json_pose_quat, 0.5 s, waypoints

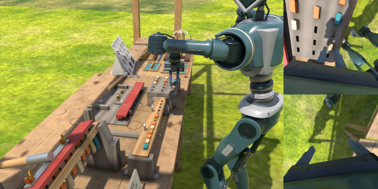R 267 -381 266, -1 0 -100, 64 77 -1, 110. L 405 136 132, 0 0 -100, -87 -50 0, 26. Base. Camera -401 1260 703, 62 -66 -43, -73 -68 -3
{"right": {"position": [0.267, -0.381, 0.266], "rotation": [0.003, -0.340, -0.941, 0.002], "gripper": 0.110}, "left": {"position": [0.405, 0.136, 0.132], "rotation": [0.002, -0.866, 0.501, 0.001], "gripper": 0.026}, "base": [0.000, 0.000, 0.000]}

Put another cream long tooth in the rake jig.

{"right": {"position": [0.266, -0.381, 0.266]}, "left": {"position": [0.406, 0.136, 0.108], "rotation": [0.002, -0.865, 0.502, -0.003]}}
